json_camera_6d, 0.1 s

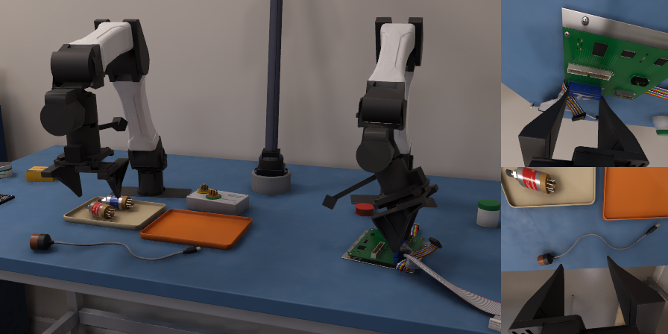R -291 47 1085, 1 96 29, 99 3 -14, 75. L 272 135 1041, 42 91 1, 50 -24 83, 54. Camera 467, -1 -96 -28
{"right": {"position": [-0.291, 0.047, 1.085], "rotation": [0.148, -0.286, 0.947, 0.989, 0.031, -0.145], "gripper": 0.075}, "left": {"position": [0.272, 0.135, 1.041], "rotation": [-0.757, 0.347, 0.554, 0.497, -0.244, 0.832], "gripper": 0.054}}

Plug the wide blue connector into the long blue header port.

{"right": {"position": [-0.291, 0.047, 1.085], "rotation": [0.147, -0.286, 0.947, 0.989, 0.031, -0.145], "gripper": 0.075}, "left": {"position": [0.271, 0.136, 1.040], "rotation": [-0.758, 0.348, 0.552, 0.497, -0.240, 0.834], "gripper": 0.044}}
